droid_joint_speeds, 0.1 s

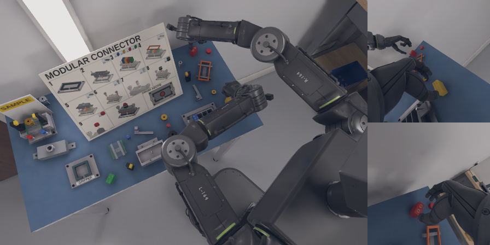R joints 96 14 -138 42 94 -76 112, 670 -310 916, 0 1 -100, 11 -99 -1, 41, tips 13 12 104, 20 66 105, 5 66 105, -8 34 56, -18 33 51. L joints 75 -10 -94 93 39 -80 78, 396 -222 916, 0 0 -100, -87 49 0, 41, tips 13 -13 104, 20 -66 105, 5 -67 105, -8 -33 56, -18 -33 50. Torso joints 724. Base. Camera 282 230 1711, 21 -28 -94, -73 -68 4

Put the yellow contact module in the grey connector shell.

[0.00, 0.00, 0.00, 0.00, 0.00, 0.00, 0.00, 0.49, 0.000, 0.000, 0.000, 0.000, 0.000, 0.000, 0.000, 0.000, 0.000, 0.000, 0.000, 0.000, 0.000, 0.000, 0.000, -0.07, 0.03, -0.09, -0.01, -0.08, 0.07, 0.03, 0.50, 0.000, 0.000, 0.000, 0.000, 0.000, 0.000, 0.000, 0.000, 0.000, 0.000, 0.000, 0.000, 0.000, 0.000, 0.000, 0.000, 0.000, 0.000, 0.00]
